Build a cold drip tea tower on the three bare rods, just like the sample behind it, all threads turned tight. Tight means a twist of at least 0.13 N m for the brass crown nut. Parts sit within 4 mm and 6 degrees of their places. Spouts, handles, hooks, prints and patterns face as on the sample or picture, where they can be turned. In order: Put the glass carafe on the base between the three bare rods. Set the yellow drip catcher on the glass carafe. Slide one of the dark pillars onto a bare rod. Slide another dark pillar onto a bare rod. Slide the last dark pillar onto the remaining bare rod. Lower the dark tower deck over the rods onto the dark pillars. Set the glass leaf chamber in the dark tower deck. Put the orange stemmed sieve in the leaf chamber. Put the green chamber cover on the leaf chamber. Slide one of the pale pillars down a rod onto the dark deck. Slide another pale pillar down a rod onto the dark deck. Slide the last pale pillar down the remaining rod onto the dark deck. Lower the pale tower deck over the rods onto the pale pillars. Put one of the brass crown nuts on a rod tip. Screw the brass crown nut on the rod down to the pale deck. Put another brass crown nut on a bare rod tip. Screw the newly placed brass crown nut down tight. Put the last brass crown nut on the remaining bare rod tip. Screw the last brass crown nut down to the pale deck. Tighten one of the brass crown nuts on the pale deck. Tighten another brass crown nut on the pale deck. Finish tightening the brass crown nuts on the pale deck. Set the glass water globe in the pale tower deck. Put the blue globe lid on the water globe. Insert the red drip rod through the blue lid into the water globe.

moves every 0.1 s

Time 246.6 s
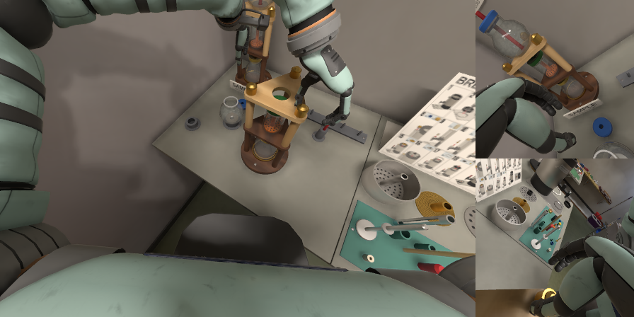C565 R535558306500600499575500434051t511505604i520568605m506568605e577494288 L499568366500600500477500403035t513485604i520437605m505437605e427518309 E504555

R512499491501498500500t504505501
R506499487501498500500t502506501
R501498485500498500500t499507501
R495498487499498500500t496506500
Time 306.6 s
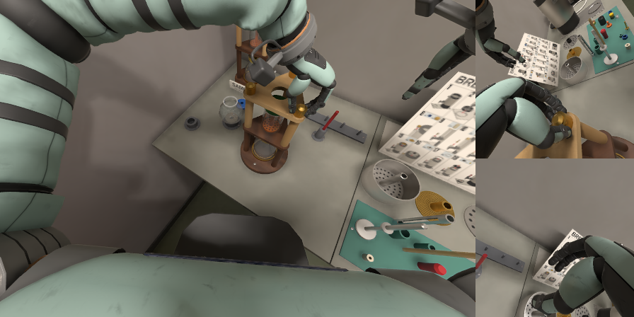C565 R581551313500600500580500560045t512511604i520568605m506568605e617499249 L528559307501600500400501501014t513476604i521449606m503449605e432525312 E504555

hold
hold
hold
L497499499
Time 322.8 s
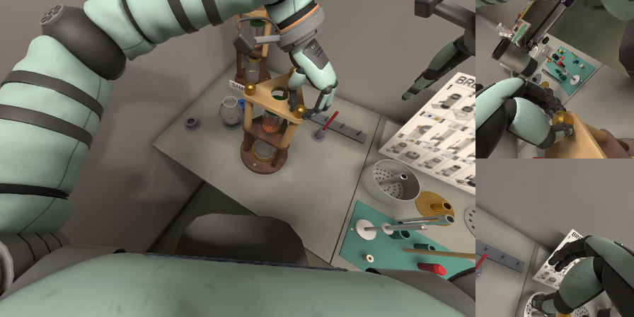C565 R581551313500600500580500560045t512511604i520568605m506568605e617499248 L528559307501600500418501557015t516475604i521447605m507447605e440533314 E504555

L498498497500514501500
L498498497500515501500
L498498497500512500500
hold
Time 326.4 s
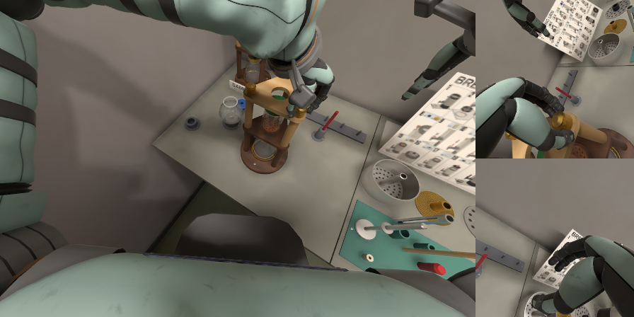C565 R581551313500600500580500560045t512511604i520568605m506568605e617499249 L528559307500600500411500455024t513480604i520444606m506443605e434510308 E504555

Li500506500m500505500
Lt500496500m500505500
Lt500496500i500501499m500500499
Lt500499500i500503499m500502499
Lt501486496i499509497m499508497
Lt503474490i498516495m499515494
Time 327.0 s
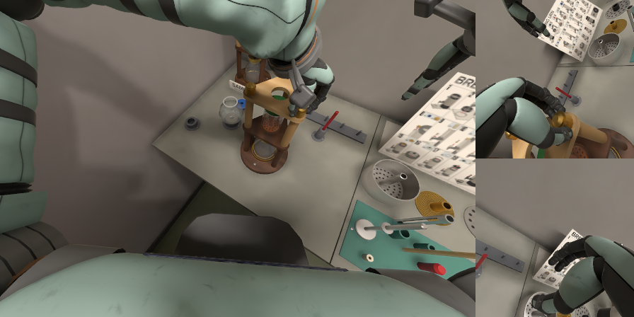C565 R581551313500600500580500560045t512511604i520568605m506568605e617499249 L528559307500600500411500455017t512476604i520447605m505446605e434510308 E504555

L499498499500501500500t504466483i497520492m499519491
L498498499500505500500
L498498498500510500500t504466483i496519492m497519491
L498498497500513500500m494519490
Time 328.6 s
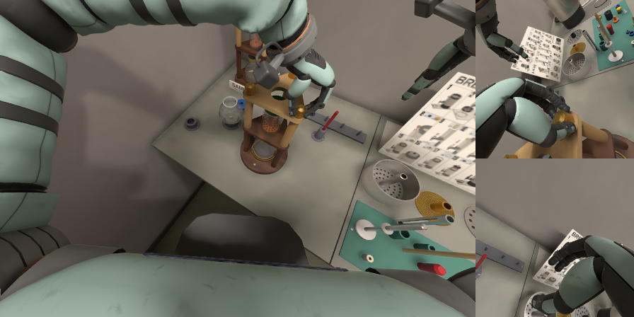C565 R581551313500600500580500560045t512511604i520568605m506568605e617499248 L528559308500600500400500497013t519475604i527451604m507448605e432520311 E504555

L498498497500516500500t497463479i490518491m497520489
L498498497500516500500
L498499498500516500500
L499498499500515500500t496466481i492519491m501521488
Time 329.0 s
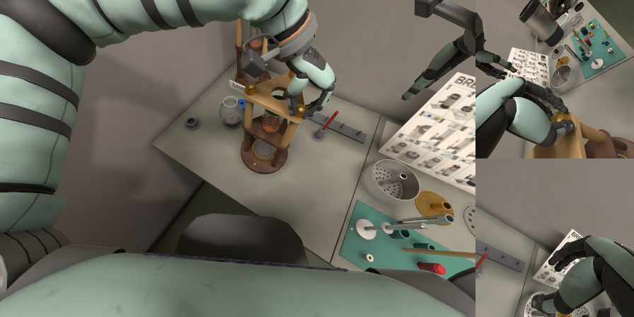C565 R581551313500600500580500560045t512511604i520568605m506568605e617499249 L528559307500600500402500521010t520472603i523451605m502449605e434526313 E504555

L499498500499509501500
hold
L498498499500501500500t493466481i494522489
hold
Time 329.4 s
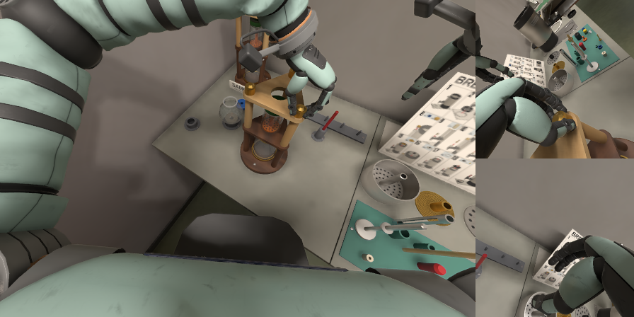C565 R581551313500600500580500560045t512511604i520568605m506568605e617499249 L528559308500600500403500526011t522473603i522448606m504449605e434528313 E504555

L498498498500502501500
L498498498500506501500t491466481m500519489
L498499498500511501500
L498499498500514501500t489466481
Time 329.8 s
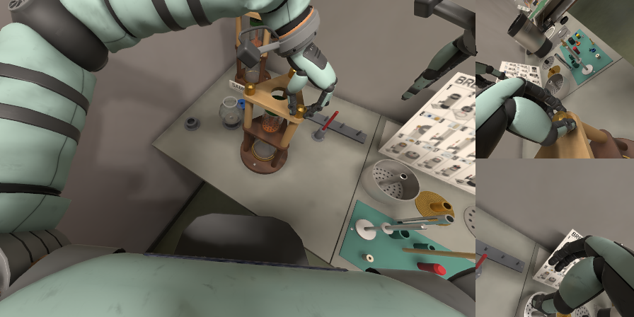C565 R581551313500600500580500560045t512511604i520568605m506568605e617499249 L528559307500600500407500536011t523473603i521448606m504449605e436529313 E504555

L497498498500515500500
L497498498500515500500t487466480
L497498498500514501500
L497498498500509501500
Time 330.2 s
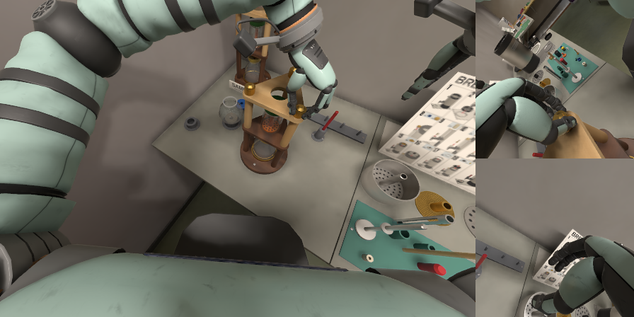C565 R580551313500600500580500560045t512511604i520568605m506568605e617499249 L528559307501600501415500553009t525471603i521448606m503450605e439532314 E504555

hold
L497498498
hold
L497498498499502501500
L497498498499507501500
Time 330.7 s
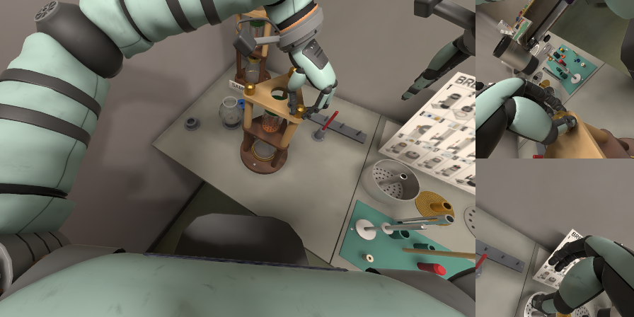C565 R580551313500600500580500560045t512511604i520568605m506568605e617499249 L528559308501600500416501554009t525471602i521448606m503450605e439532314 E504555

L497498498500513501500
L497498498500515502500
L496498497500514502500t493469482i496522490
L496498497500510501500
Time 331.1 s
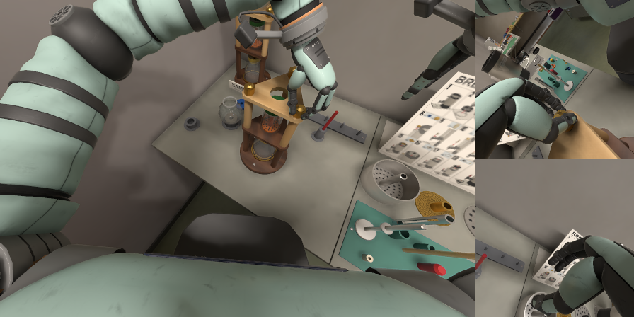C565 R580551313500600500580500560045t512511604i520568605m506568605e616499249 L528559308501600500425500566007t528469602i520447606m503452604e443533314 E504555

hold
hold
hold
Lt490475487i499521491m501512492
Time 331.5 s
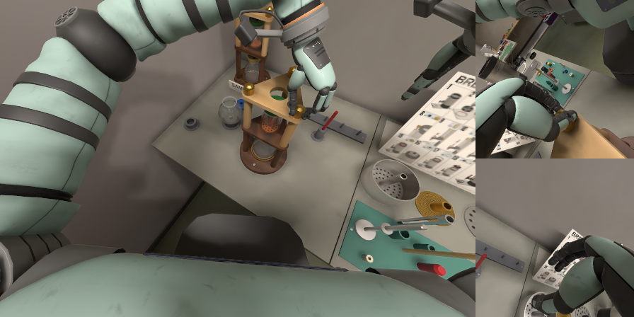C565 R580551313500600500580500560045t512511604i520568605m506568605e616498249 L528559307501600500429501571005t531467601i518447606m504453604e443534313 E504555

Lt487490497i500509496m501502497
Lt486509503i500495499m501489500
Lt483518504i496487500m500485501
Lt482521504i498488501m501484502
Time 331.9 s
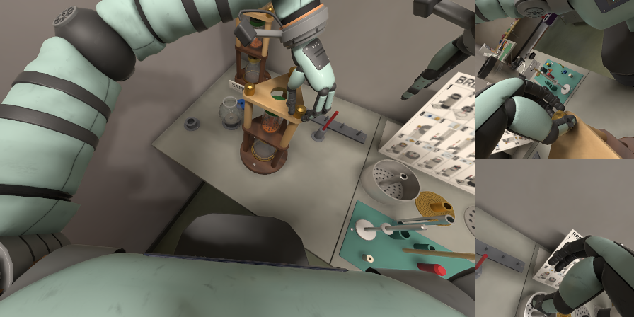C565 R580551313500600500580500560045t512511604i520568605m506568605e616498249 L528559307501600500429500571013t526470602i521444605m505445604e443533313 E504555

Lt483521502m501487501
Lt493507500i499497500m500496500
Lt499500500m500501500
L500495500t502497500i500501500
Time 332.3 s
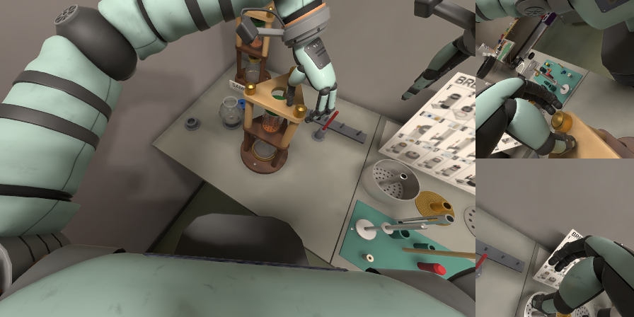C565 R581551313500600500580500560045t512511604i520568605m506568605e617499249 L528559307500600500430500571038t511487604i520437605m505436605e445533314 E504555

L498487499t502497500
L497483498
L498483498
L499487499
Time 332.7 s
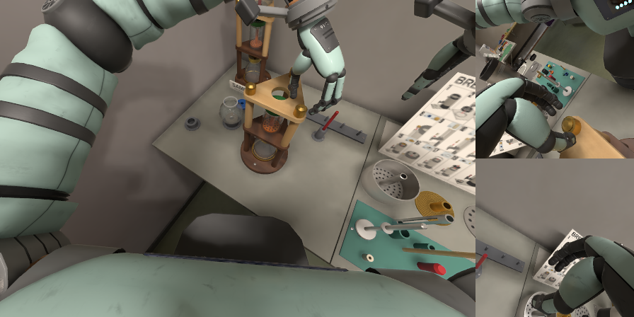C565 R581551313500600500580500560045t512511604i520568605m506568605e617499249 L528552308500600500430500571035t513485604i520437606m505437605e446529313 E504555

hold
L499498499
hold
hold
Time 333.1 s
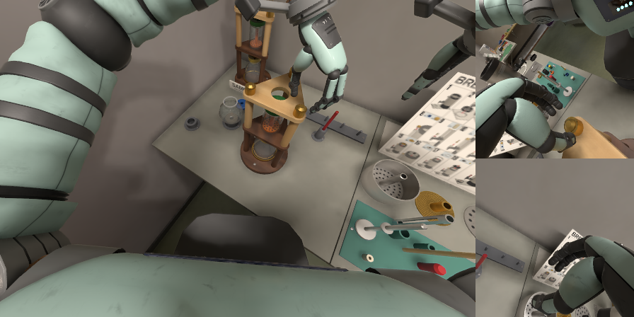C565 R581551313500600500580500560045t512511604i520568605m506568605e617499249 L528552307500600500430500571035t513484604i520437606m505437605e446528313 E504555

L498495502500495500500
L498493505500489500500
L498493507500485500500
L498494509501483499500
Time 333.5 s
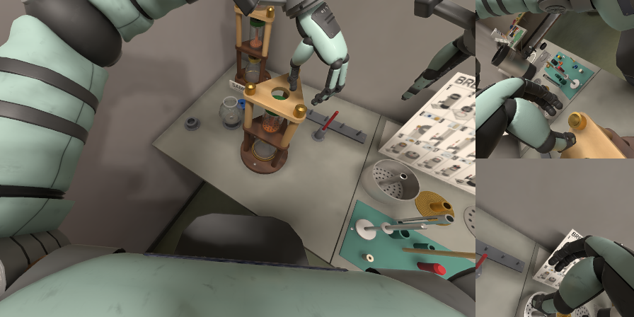C565 R581551313500600500580500560045t512511604i520568605m506568605e617499249 L528550310500600500418500557035t513484604i520437606m505437605e443527313 E504555

L498495510501483499500
L498497510500483500500
L498498511500482500500
L499499512500482499500
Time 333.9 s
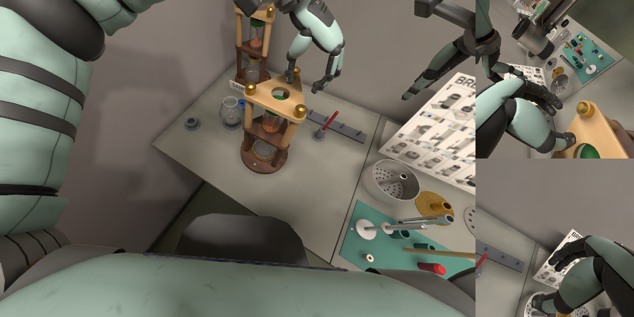C565 R581551313500600500580500560045t512511604i520568605m506568605e617499249 L528549316500600500406500533035t513484604i520437606m505437605e438524313 E504555

L499499512500482499500
L500498513500482500500
L500498514500482500500
L501497514500483500500
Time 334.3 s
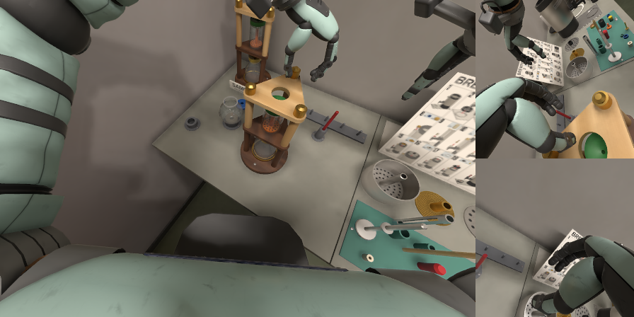C565 R581551313500600500580500560045t512511604i520568605m506568605e617499249 L528549322500600500400500506035t513484604i520437606m505437605e436521312 E504555

L501496514500483500500e499489497
L501496513500482500500e500486496
L500495512500482500500
L500495511501482499500
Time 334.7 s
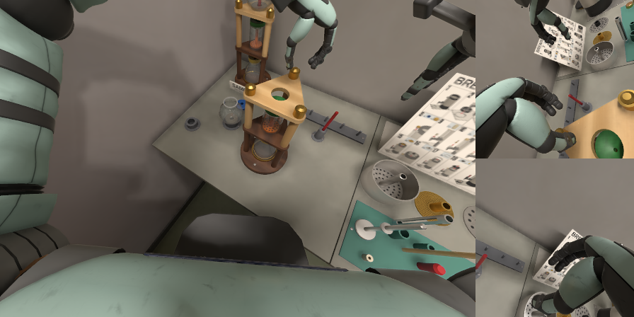C565 R581551314500600500580500560045t512511604i520568605m506568605e617499249 L529548329500600499402500478035t513484604i520437606m505437605e435516310 E504555

L500496511501482499500
L500495510500482500500
L501495509500482500500
L501496508501483500500
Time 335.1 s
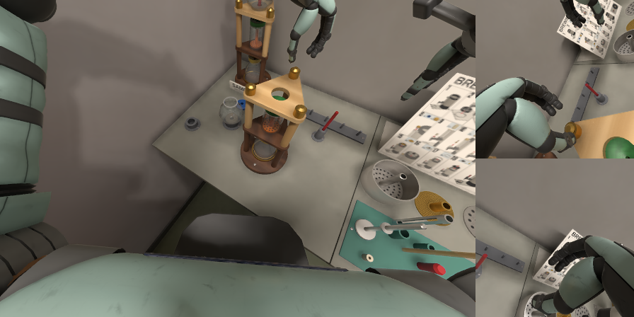C565 R581551314500600500580500560045t512511604i520568605m506568605e617499249 L530547334501600499412500452035t513484604i520437606m505437605e437510308 E504555

L500497507501483501500
L499500506500483501500
L499507504500488500500
L499513502501493500500
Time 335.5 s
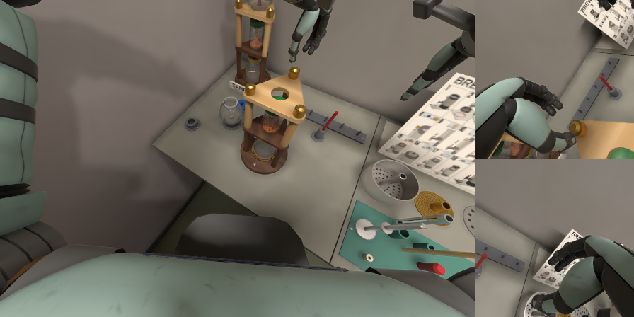C565 R581551314500600500580500560045t512511604i520568605m506568605e617499249 L530549337500600499424500435035t513484604i520437606m505437605e439506307 E504555

L499517501
L499519499500499500500
L498517498
L498514499
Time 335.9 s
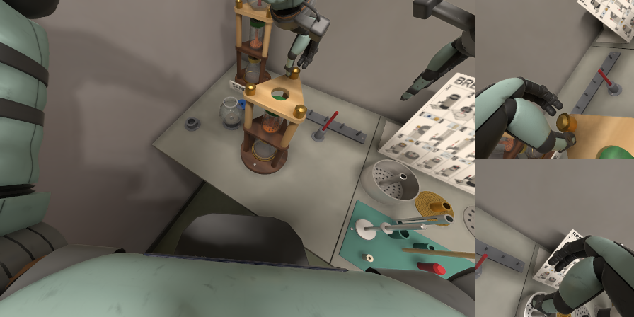C565 R581551314500600500580500560045t512511604i520568605m506568605e617499249 L530557337500600500426500433035t513484604i520437606m505437605e439509308 E504555

L499508499
hold
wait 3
Lt500498500i500504500m500503500
Lt500496500i500506500m500505500
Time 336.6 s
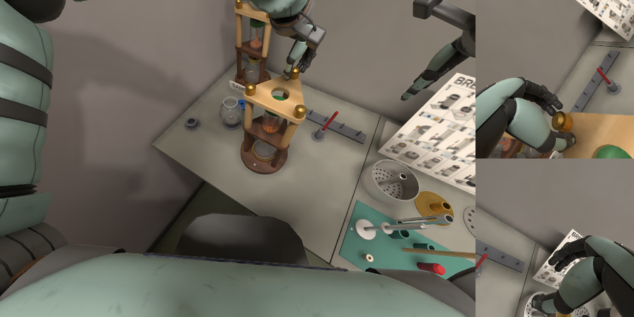C565 R581551314500600500580500560045t512511604i520568605m506568605e617499249 L530559337500600500426499433034t513484604i520438606m505437605e439510308 E504555

Lt500496500i500506500
L498499499t500496500i500506500m500505500
Lt500496500i500506500m500505500
Lt500496500i500506500m500505500
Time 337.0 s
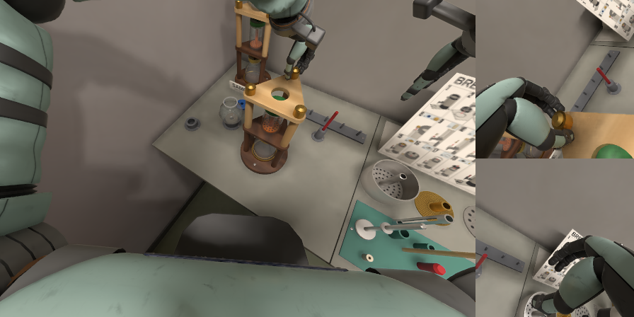C565 R581551314500600500580500560045t512511604i520568605m506568605e617499249 L530559337500600500426499433023t513480604i520445606m505444605e439510308 E504555

Lt500496500i500501499m500505500
Lt500496500m500501500
Lt500495499i499506499m500503499
L498498498t502482494i498513497m499509496
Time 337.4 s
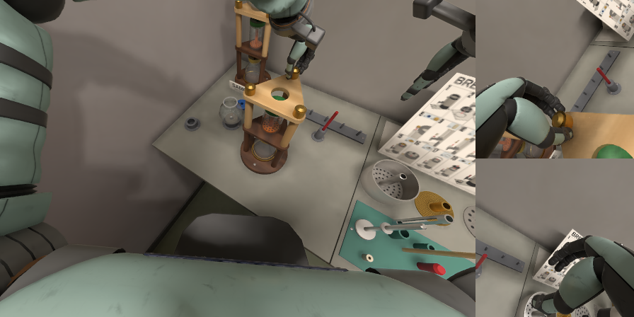C565 R581551313500600500580500560045t512511604i520568605m506568605e617499249 L530559337500600500426499433019t513477605i520445605m505446606e439510308 E504555

L499498498500501500500t503475490i497517495m499513494
L499498498500505499500t503475489i497517493m499514493
L498498499501510499500t503476490i497516494m500512494
L498498499501512500500t502477491
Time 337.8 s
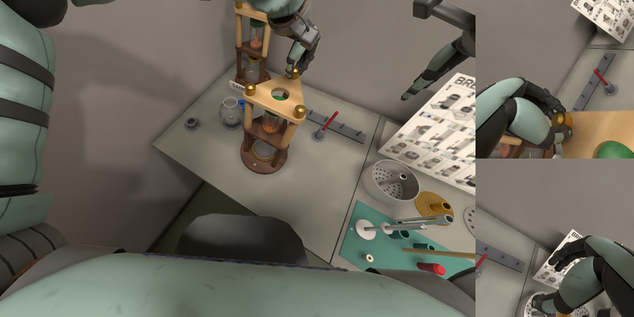C565 R581551313500600500580500560045t512511604i520568605m506568605e617499249 L530559337500600500422500437015t513475604i520447606m505447605e438512309 E504555

L499498498500512500500t502476490
L499498498500513500500t500475490
L499498498500513500500t500472488i497518493m500513494
L499498498500513500500t500469485i497520492m499515493
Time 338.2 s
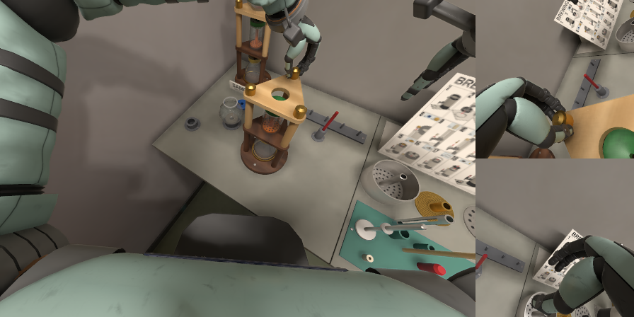C565 R581551313500600500580500560045t512511604i520568605m506568605e617499249 L530559337500600500410500456016t515475604i520447606m505447605e437517310 E504555

L499498498500512500500t500468484i497521491m499516492
L499498497500507499500
Lm501515492
L498498499
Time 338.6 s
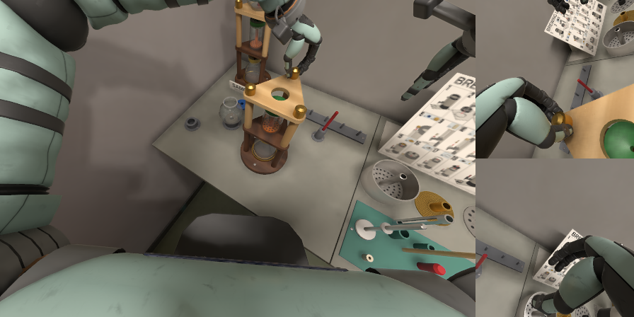C565 R581551313500600500580500560045t512511604i520568605m506568605e617499249 L530559337501600501406501466015t515475604i515446606m503448605e436520311 E504555

Lt498474489i502519493m502511495
L498498498500501501500t497471486i502521491m501513493
L498498498500507501500t498466482i500524490m500516492
L499498498499513500500t499464480m500517490
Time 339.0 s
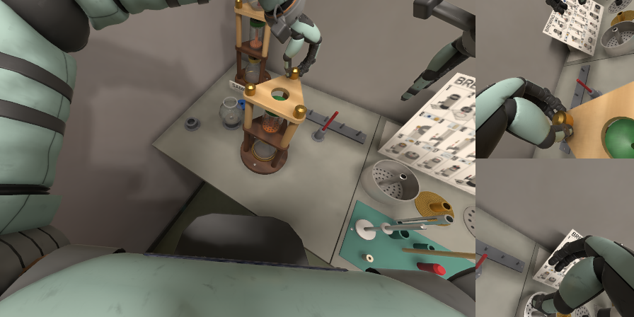C565 R581551313500600500580500560045t512511604i520568605m506568605e617499249 L530559337500600501405500470015t515475604i522448606m504448605e436521312 E504555

L499498498500515500500i494521490
L499498498500515500500i494519491m501517490
L499498498500515500500
L499498497500515500500t499465481i490515494m499519490
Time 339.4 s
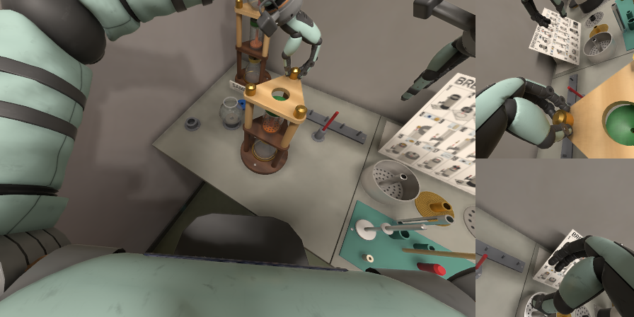C565 R581551313500600500580500560045t512511604i520568605m506568605e617499248 L530559337500600501400500492013t515475604i527451605m508446605e438526312 E504555

L499498496499510500500
Li491518492m497518491
Li494523489m498518490
hold
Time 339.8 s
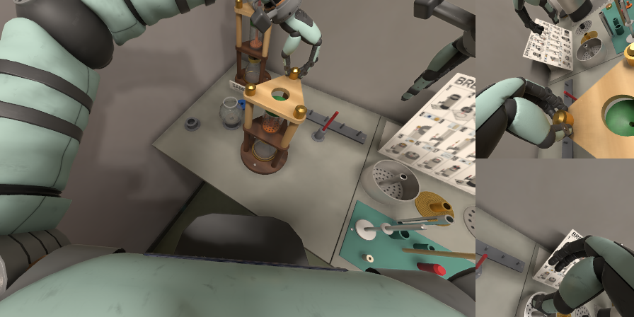C565 R581551313500600500580500560045t512511604i520568605m506568605e617499248 L530559337501600500400501500015t515474604i524448606m507446605e439527313 E504555

L499498496500502500500i492520491
L499498496500507500500
L499498496500512501500
L498498498500513501500i500524489
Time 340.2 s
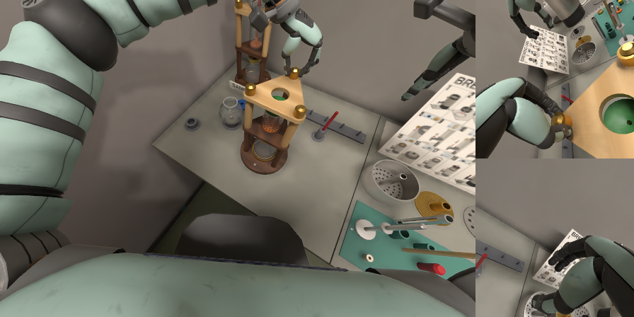C565 R581551313500600500580500560045t512511604i520568605m506568605e617499249 L530559336501600500400501506016t514475604i515447606m507446605e441529313 E504555

L498498500499514500500
L498498500499514500500
L498498499500513500500i496521490m497519490
L498498498501508500500t496464480i495520491
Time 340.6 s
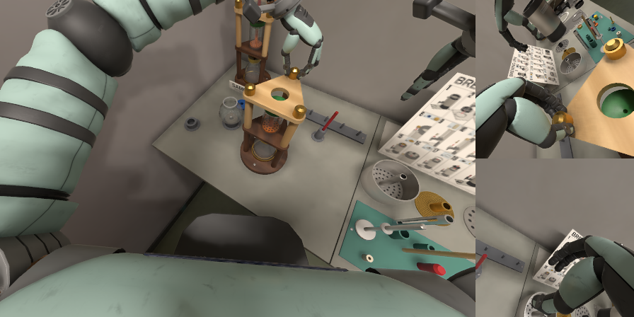C565 R581551313500600500580500560045t512511604i520568605m506568605e617499249 L530559337501600499404501526015t517475604i522449605m508447605e445531313 E504555

hold
L499498499500501500500i493517492m503517490
Lt497466481m505518489
Lt498474488i496514494m505518490
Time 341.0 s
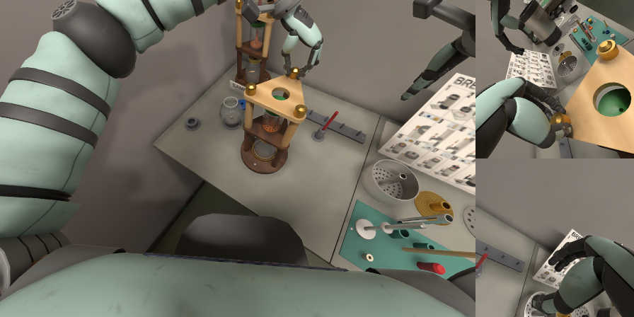C565 R581551314500600500580500560045t512511604i520568605m506568605e618499249 L530559337501600500405501531012t515473603i520449605m501448604e446532314 E504555

Lt498490497i502508498m500506498
Lt500500499i504502500m498501500
Lt500501500i501500500m499499500
Lt499501500i501499500m499498500
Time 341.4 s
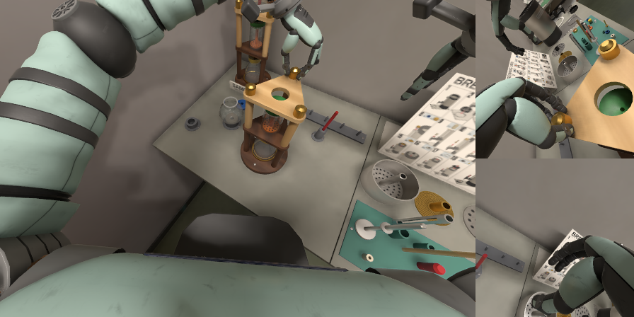C565 R581551314500600500580500560045t512511604i520568605m506568605e617499249 L530559337501600500405501531016t517476604i522448606m500448605e446532314 E504555

Lt499501499i500499499m498497499
Lt497504500i500493499m500493500
Lt496510500i500487499m501489500
Lt495511501i498488500m504491501
